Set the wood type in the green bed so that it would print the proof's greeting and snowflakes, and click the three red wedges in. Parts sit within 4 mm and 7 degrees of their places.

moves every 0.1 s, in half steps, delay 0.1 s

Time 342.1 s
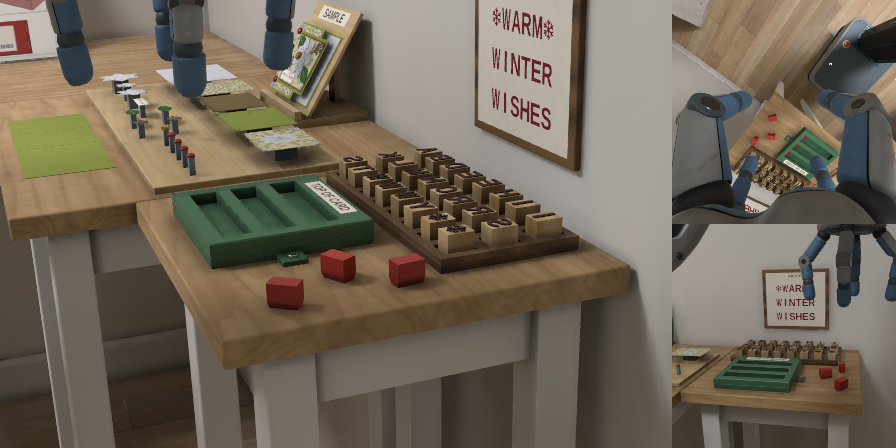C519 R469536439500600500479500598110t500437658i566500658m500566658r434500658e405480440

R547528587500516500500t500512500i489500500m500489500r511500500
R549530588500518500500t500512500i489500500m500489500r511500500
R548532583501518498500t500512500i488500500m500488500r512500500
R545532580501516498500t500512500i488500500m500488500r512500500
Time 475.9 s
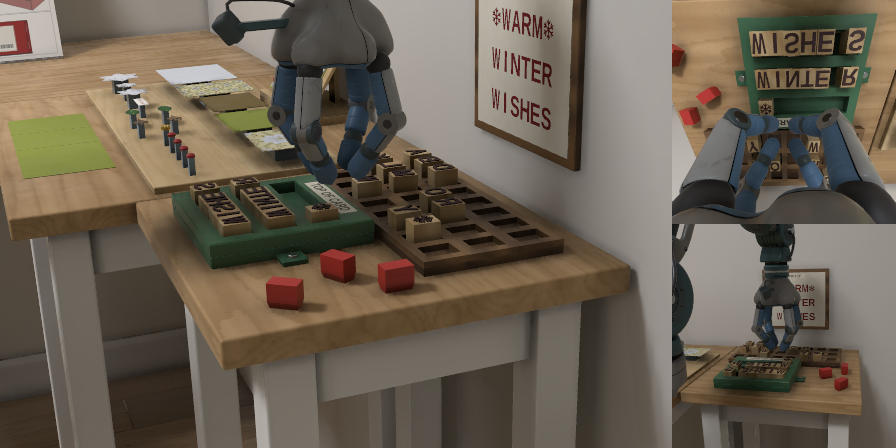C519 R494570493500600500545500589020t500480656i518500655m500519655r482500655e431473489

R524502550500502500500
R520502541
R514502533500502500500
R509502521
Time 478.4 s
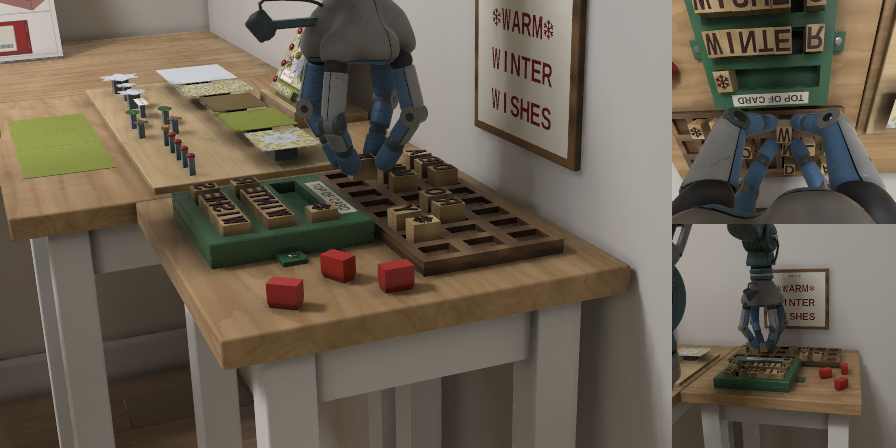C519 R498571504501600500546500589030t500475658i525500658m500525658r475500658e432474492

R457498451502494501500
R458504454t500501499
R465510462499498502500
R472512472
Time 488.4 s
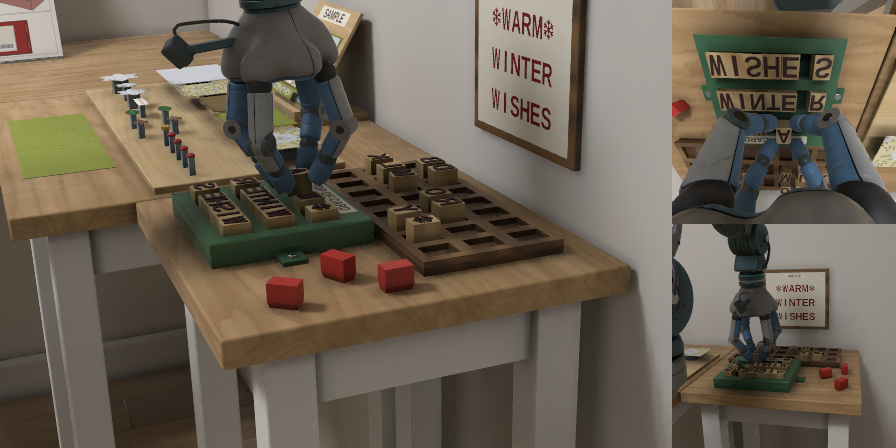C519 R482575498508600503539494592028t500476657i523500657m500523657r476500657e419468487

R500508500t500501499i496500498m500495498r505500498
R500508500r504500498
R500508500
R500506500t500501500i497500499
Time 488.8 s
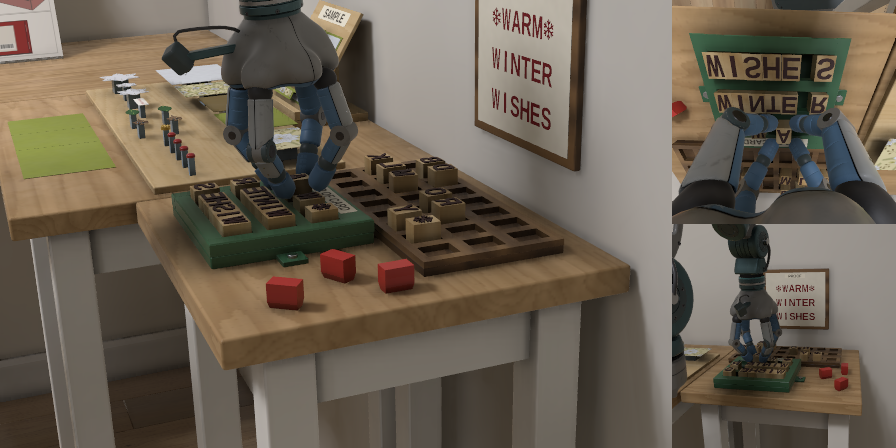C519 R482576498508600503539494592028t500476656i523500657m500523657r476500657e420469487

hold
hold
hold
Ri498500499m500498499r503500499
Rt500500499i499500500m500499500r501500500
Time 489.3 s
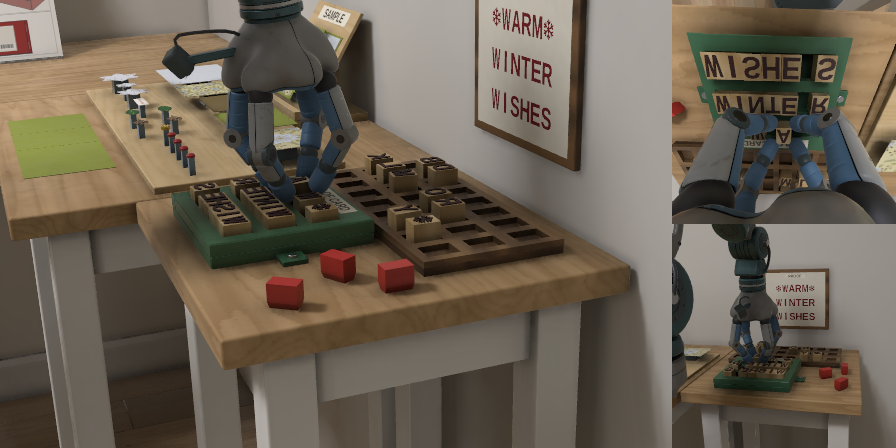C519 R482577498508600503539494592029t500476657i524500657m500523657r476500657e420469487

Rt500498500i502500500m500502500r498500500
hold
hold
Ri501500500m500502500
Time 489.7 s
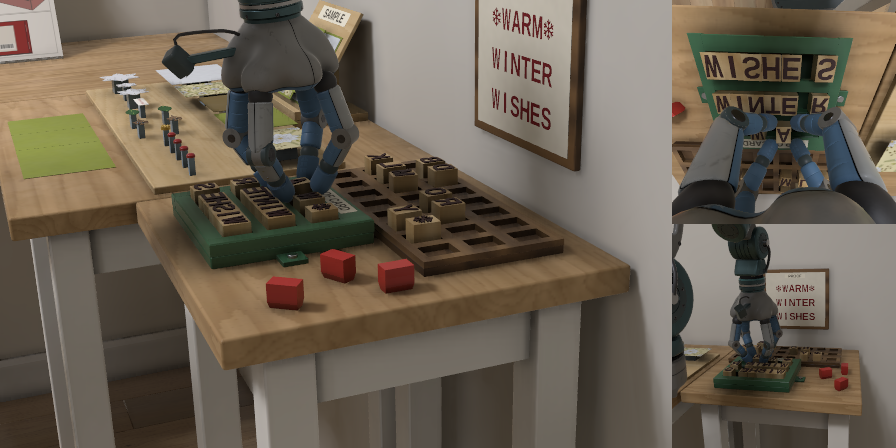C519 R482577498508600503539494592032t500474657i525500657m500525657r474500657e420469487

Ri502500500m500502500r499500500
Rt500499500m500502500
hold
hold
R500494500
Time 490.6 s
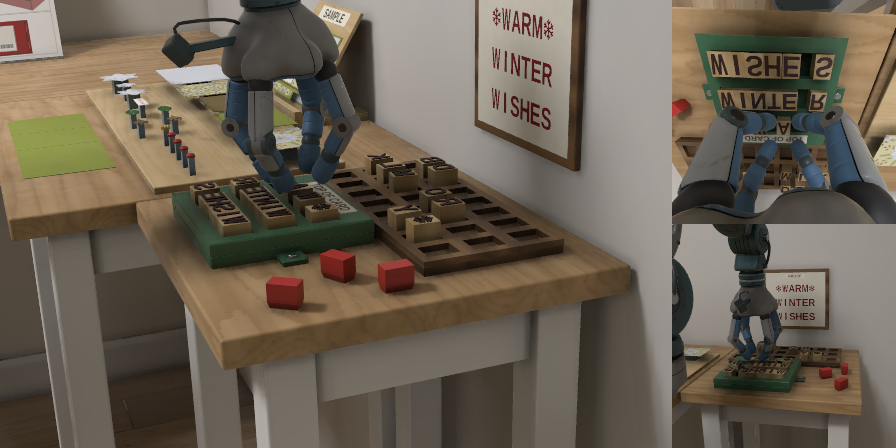C519 R484573498508600503540494592035t500473657i527500657m500527657r473500657e419469487

R564490476498504506500t500512495i480500491m500479491r520500491
R578496471498504506500t500503499i494500498m500494498r505500498
R590498466497504505500t500515493i478500489m500477488r522500489
R592500465497504505500t500498501i503500502m500502501r497500502
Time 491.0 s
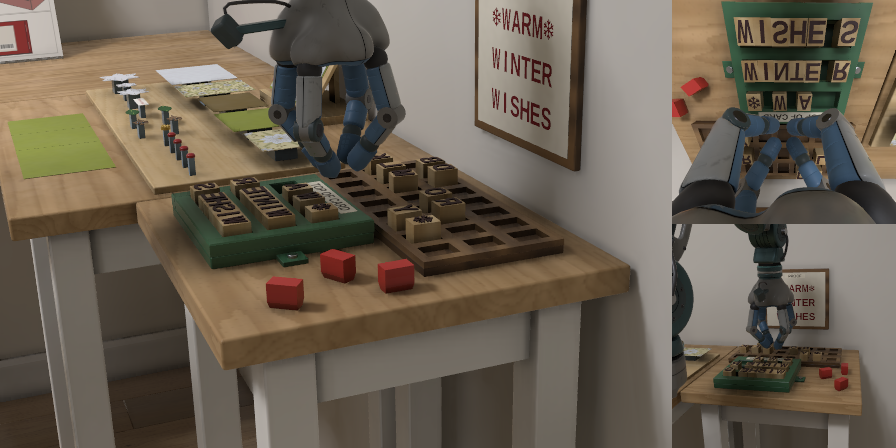C519 R498571492504600502542497591017t500479654i516500653m500515653r484500653e434475486

R585500469t500508496i488500494m500487493r513500494
R571500473499502502500t500491506i513500507m500513507r487500507
R551500480m500512506
R534504488498500499500t500492505
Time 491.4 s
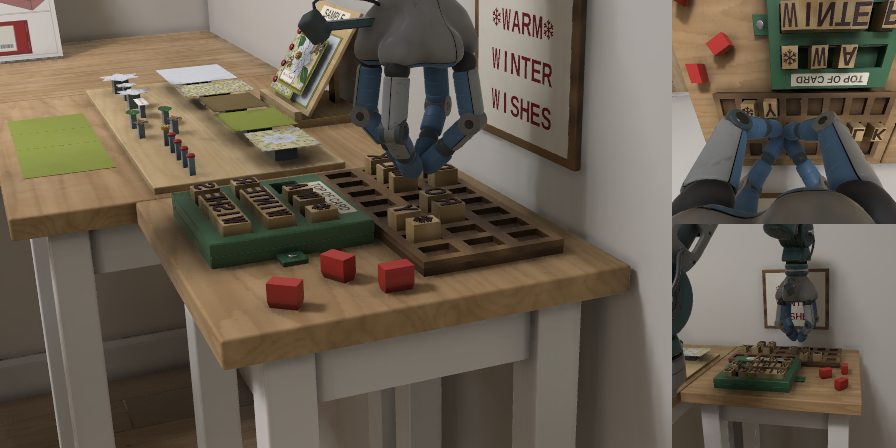C519 R515571486500600501544500590014t500481655i515500653m500514653r486500653e447485485

R518504494t500497501
R509502498
R502502499
hold
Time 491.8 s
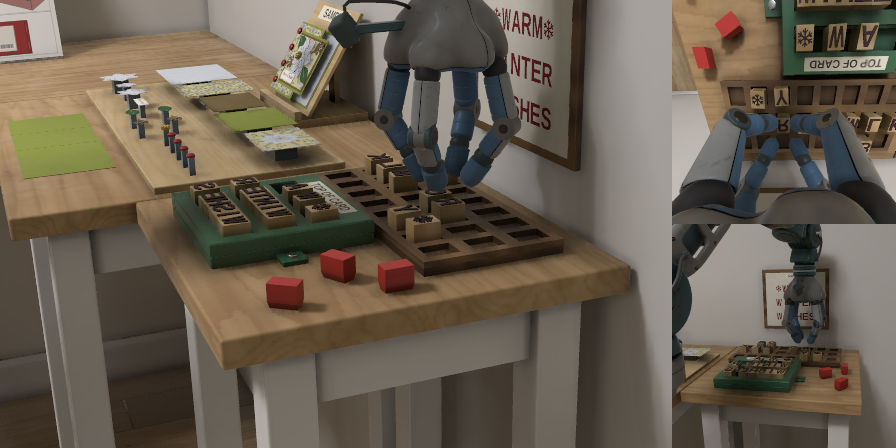C519 R519571485500600500544500590029t500476658i524500658m500524658r476500658e449488485

R502500501
hold
R500500500
hold
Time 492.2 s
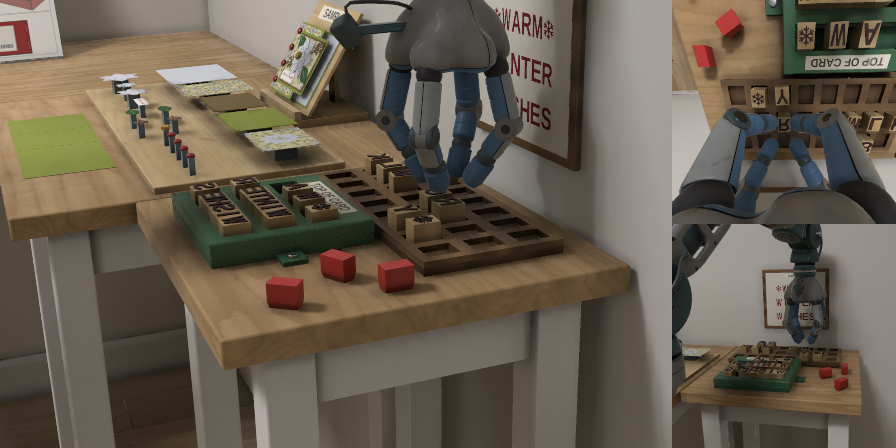C519 R519572485500600500544500590029t500476657i524500658m500524658r476500658e449488485

hold
R500512500
R499526502500502500500
R499530502
R500526500
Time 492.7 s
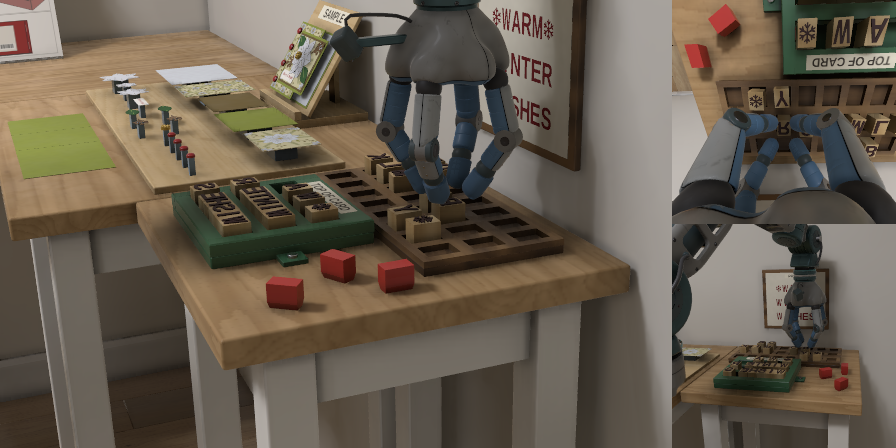C519 R519576485500600500545500589029t500476657i524500658m500524658r476500658e450489485

R500520500
R500514500
hold
hold
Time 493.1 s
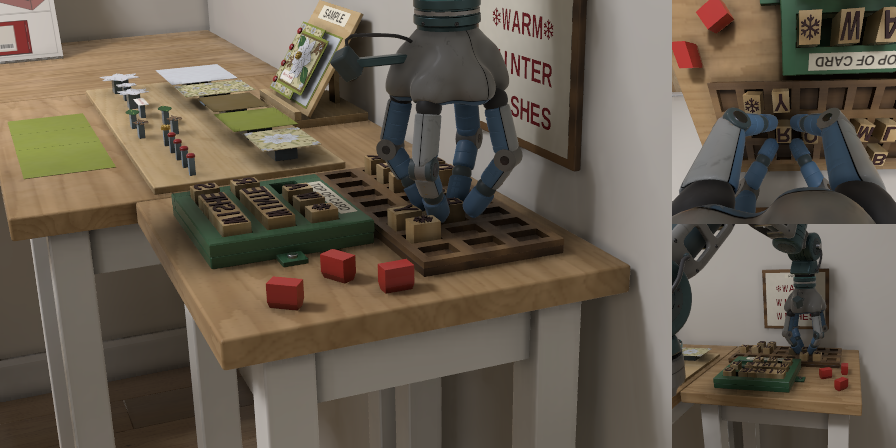C519 R519579485500600500545500589030t500475658i525500658m500525658r475500658e451490485

hold
R500484500
R498468501i500500499m500500499r501500499
R490462506
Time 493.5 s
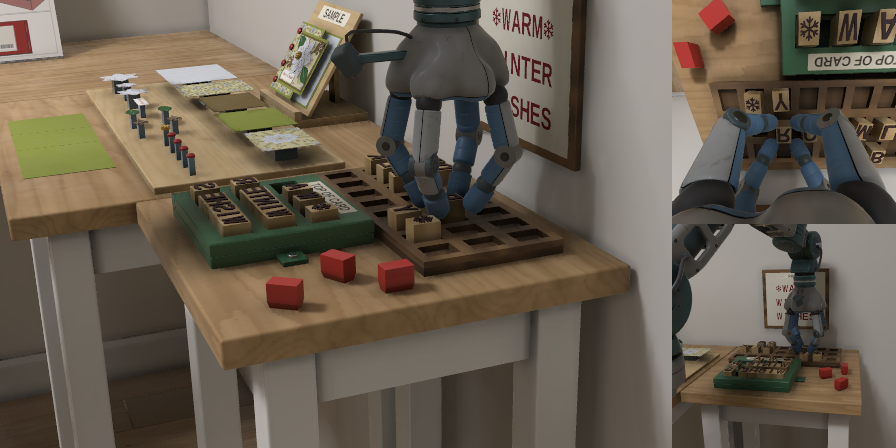C519 R519576485500600500545500589030t500475658i525500658m500525658r475500658e450488485

R480466511500498500500
R461476523t500501500i499500500
R441488534m500499500
R426496544
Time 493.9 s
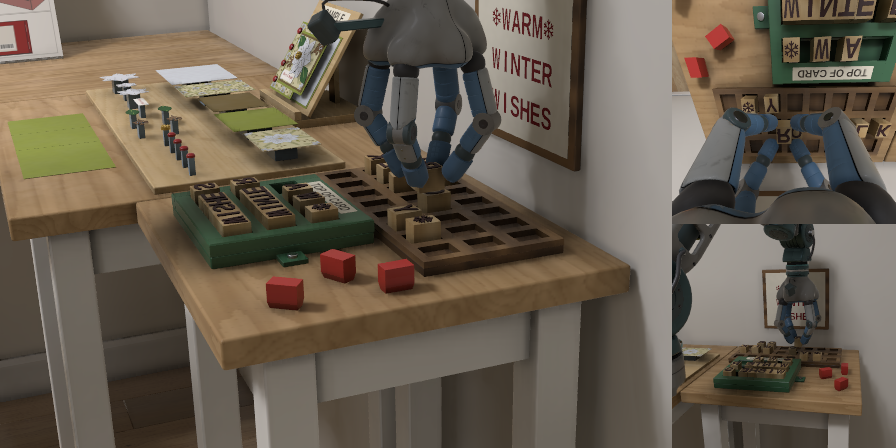C519 R510571489501600500544500590031t500475658i525500657m500525657r475500657e442481487

R419498549499498502500
R414498550e438462508
R415500548502498501500m500498500e438468506
R423502542t500501499e446474508
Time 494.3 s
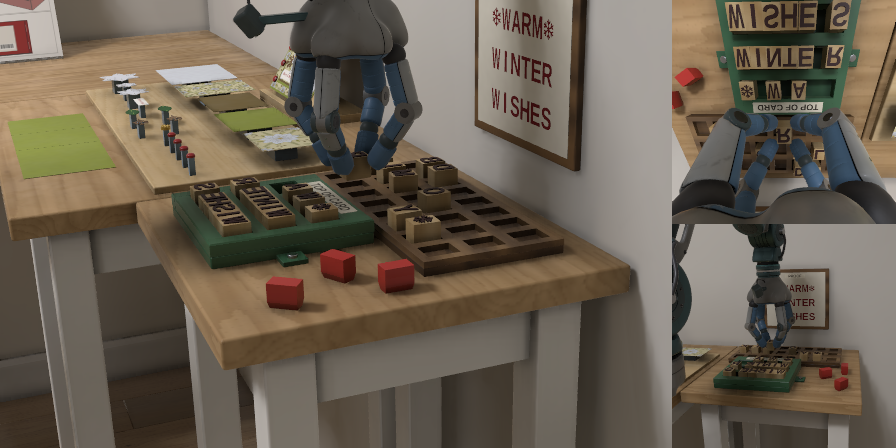C519 R492570500501600500543500590030t500476658i525500658m500525657r475500657e428472490

R433506540
R449510530i498500499
R464512519499500502500
R480512513r502500500
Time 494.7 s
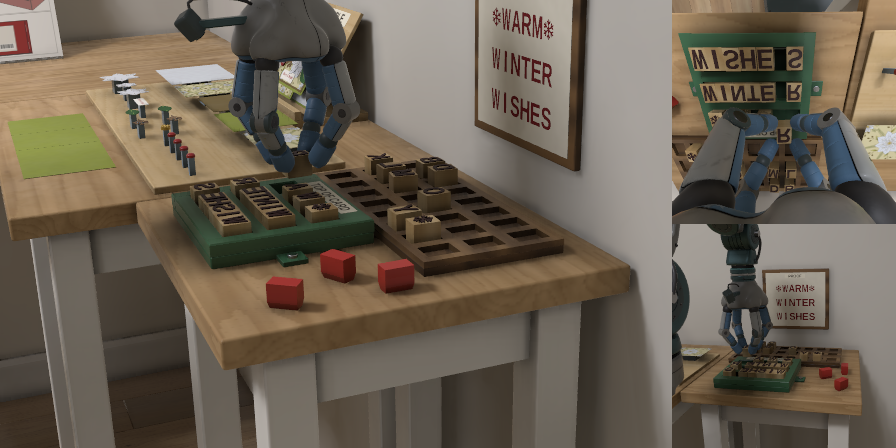C519 R481572507501600500543500590030t500476657i524500657m500525658r475500657e421469492

R490512506m500498499
R496508501
R498504499t500501500
Ri499500500
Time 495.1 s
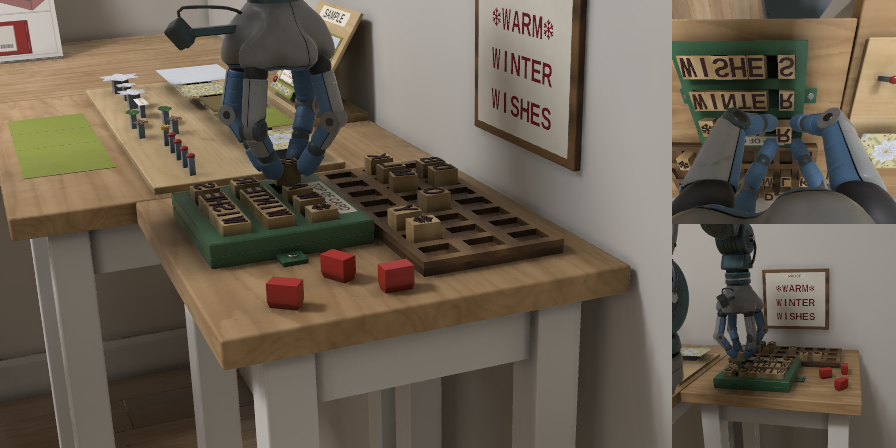C519 R479574507501600500543500590030t500476657i524500657m500524658r476500658e421469492

hold
R500500500
hold
hold
R500502500500498500500
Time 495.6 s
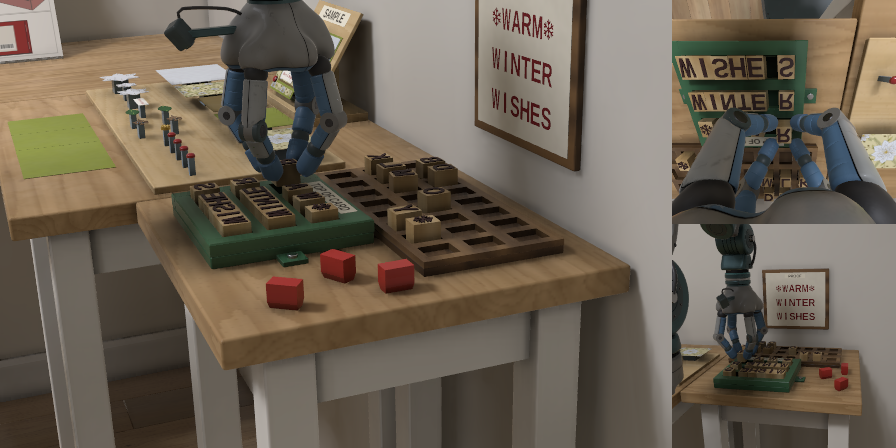C519 R479574507500600500543500591030t500476657i525500658m500524658r476500658e421469492

R501506498
R501510498
R500512500i498500500
R500510500
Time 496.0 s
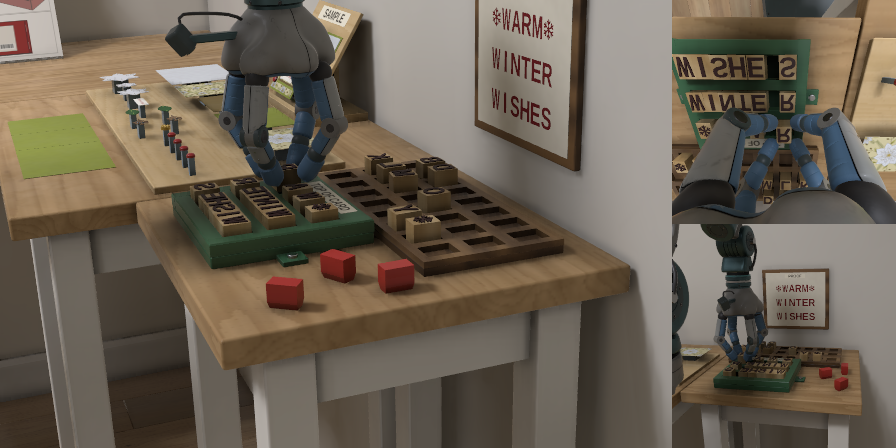C519 R479576507500600500542500591030t500476657i524500658m500524658r476500658e422469492

R500508500m500498499
Ri498500499
Rr502500499
hold
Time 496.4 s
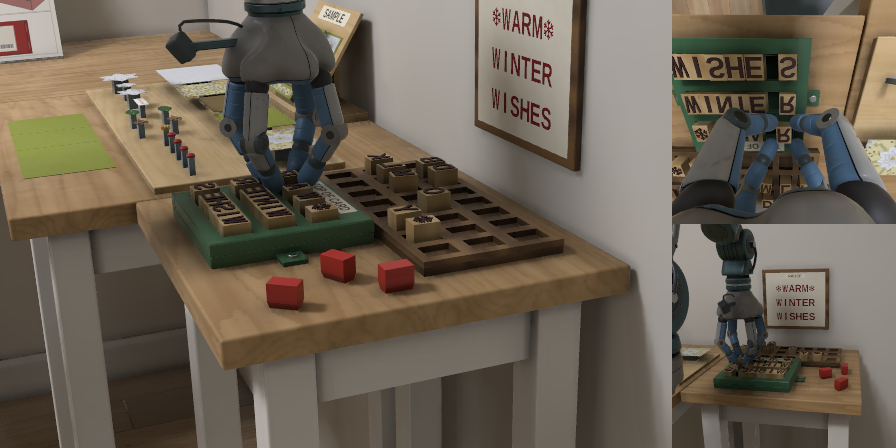C519 R479577507500600500542500591030t500476658i524500658m500524657r476500658e423470492

hold
Rt500498500i502500499m500502499r498500499
Rt500497500i503500499m500503499r497500499
Rt500497500i503500499r497500499
Ri502500500m500502500r498500500
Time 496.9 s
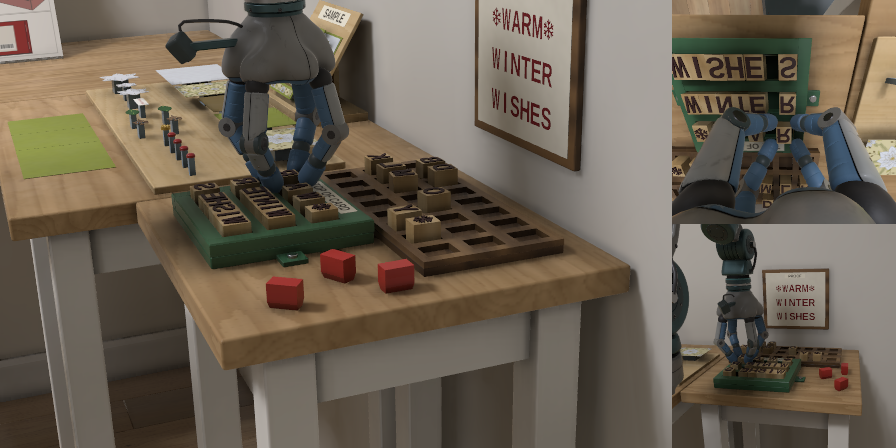C519 R479577507500600500542500591033t500474658i526500657m500526657r474500657e423470492

Rm500501501
hold
Rr500500501
hold
R500492500
R500480500
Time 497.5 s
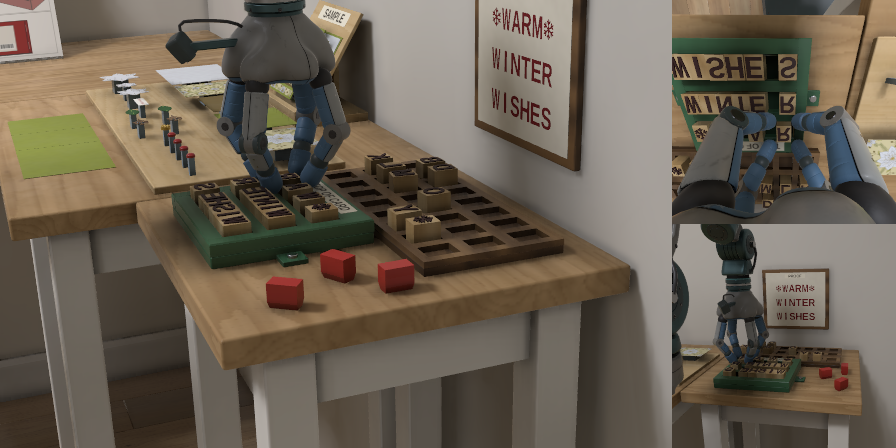C519 R479577507500600500542500591036t500472658i527500657m500528657r473500658e422470492

R506472502
R516474502500504500500
R532482502500508500500t500503499i497500499m500495498r505500498
R549490503500510500500t500513494i482500492m500481491r520500491
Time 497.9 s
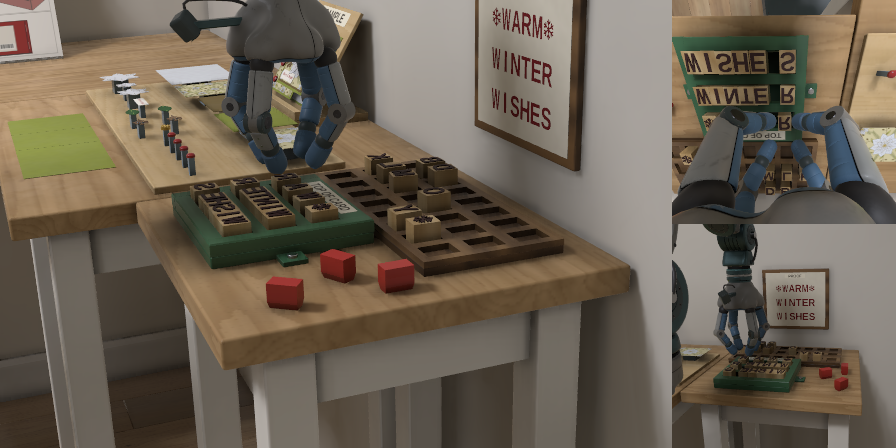C519 R483571508501600500544500590035t500473657i527500657m500527657r473500658e422470493

R565494505500512500500t500505498i494500498m500493497r507500497
R575498505500512500500t500513494i481500490m500480490r520500490
R577500508500510500500t500498502i502500502m500502502r498500502
R571500506500510500500t500507497i488500495m500489495r512500495
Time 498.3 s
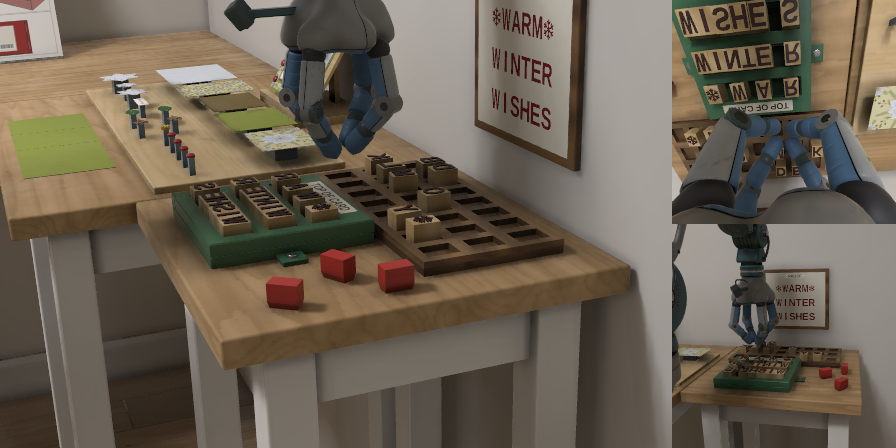C519 R498571509500600500552500586008t500484653i512500651m500512651r489500651e434475496

R559502505t500491505i512500507m500513507r487500507
R545502504501504498500
R531502502
R516504502r493500502
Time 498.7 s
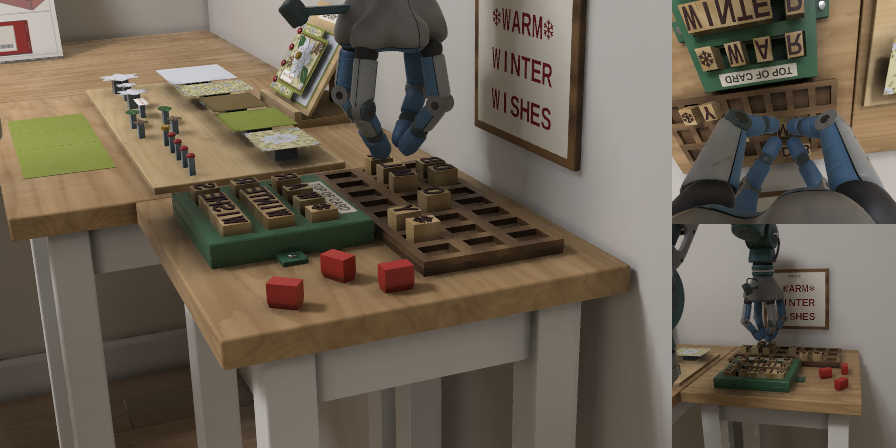C519 R508571510500600500555500583027t500476657i522500657m500522657r478500657e442481497

R508504502
hold
R502500499
R501500498
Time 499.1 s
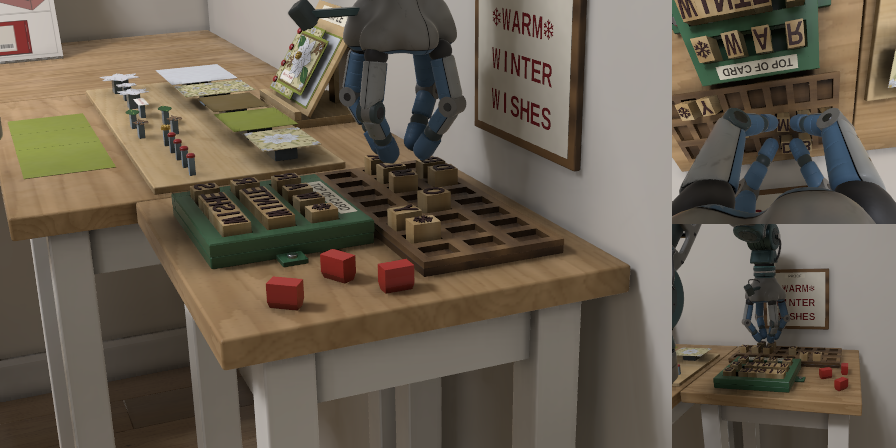C519 R510571510500600500555500584030t500476658i524500658m500524658r476500657e443482498

hold
hold
hold
R500514500500502500500
R500528500500504500500
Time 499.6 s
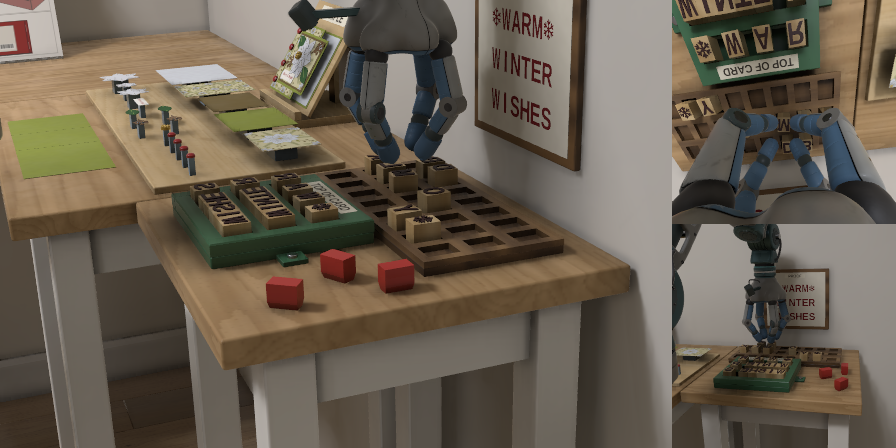C519 R509573510500600500555500583030t500476658i524500658m500524658r476500657e443482498

R502530501
R500524500
R500520500
R500514500
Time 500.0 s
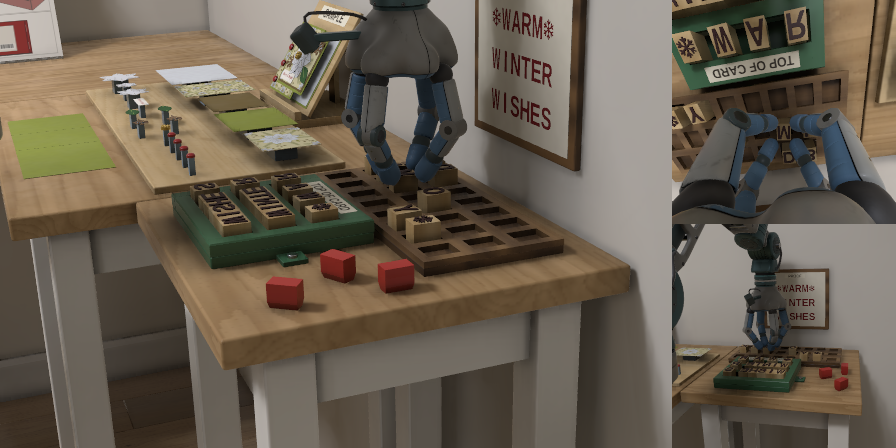C519 R510578510500600500556500583030t500475658i524500657m500525658r475500657e445484498

hold
R500502500
Rm500499499r501500500
Ri501500500
Rt500501499
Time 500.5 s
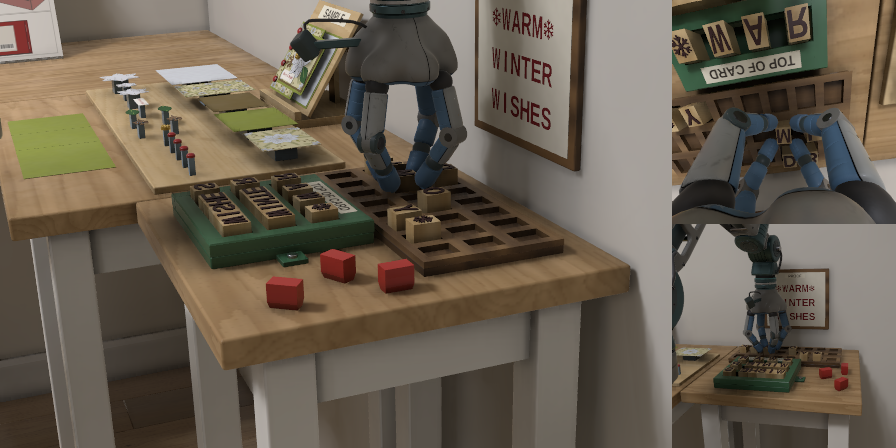C519 R510579510500600500556500583031t500475658i524500657m500525658r475500658e445484498

R500494500
R500478500m500498500
R496464501t500501500
R485462502500496500500
